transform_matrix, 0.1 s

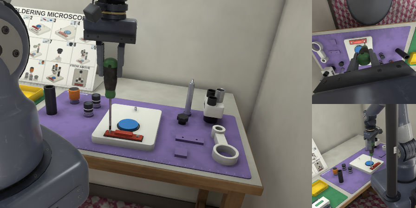R 367 51 984, 0 0 -100, -58 82 0, 31. Base. Camera -58 -331 1177, 78 46 -43, 54 -84 9
matrix: -0.817 -0.577 -0.001 0.367 -0.577 0.817 -0.001 0.051 0.001 -0.001 -1.000 0.984; gripper: 0.031
base: 0.000 0.000 0.000

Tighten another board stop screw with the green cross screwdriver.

matrix: -0.630 -0.777 -0.001 0.368 -0.777 0.630 -0.001 0.050 0.001 0.000 -1.000 0.988; gripper: 0.021
